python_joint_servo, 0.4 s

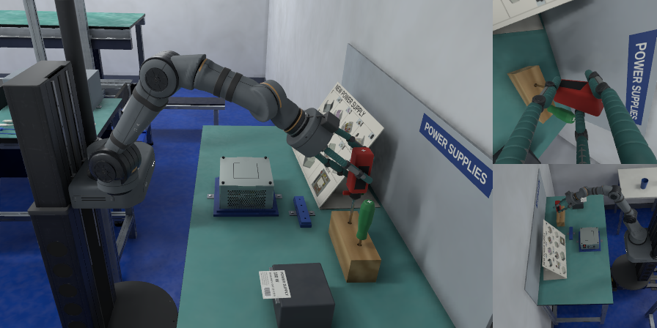R joints 70 -55 25 83 27 25 14, 729 -248 221, 81 -1 -58, 51 50 70, 60. Torso joints 659. Base. Camera 400 -1067 688, 5 87 -48, 100 -4 3
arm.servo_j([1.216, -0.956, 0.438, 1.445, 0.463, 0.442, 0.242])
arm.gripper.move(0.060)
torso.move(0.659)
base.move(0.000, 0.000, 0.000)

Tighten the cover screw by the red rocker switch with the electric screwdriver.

arm.servo_j([1.298, -1.040, 0.365, 1.398, 0.504, 0.748, -0.073])
arm.gripper.move(0.050)
